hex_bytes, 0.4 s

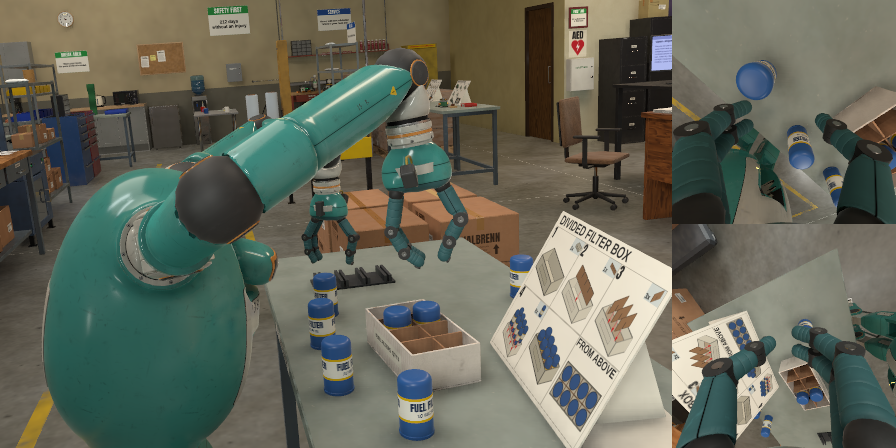R 109 256 893, 12 99 -4, -98 13 17, 17, tips 0 -18 145, 12 16 146, -12 16 146. L -37 422 1492, 1 100 -1, 85 -1 -52, 70, tips 0 44 145, 12 -43 146, -12 -43 146. Base. Camera 576, -2 23 97, 100 7 0

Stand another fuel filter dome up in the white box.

800800800800800800DC58008008008008008008008008008FE6328D480080080071B800800800800800800800800800800800800
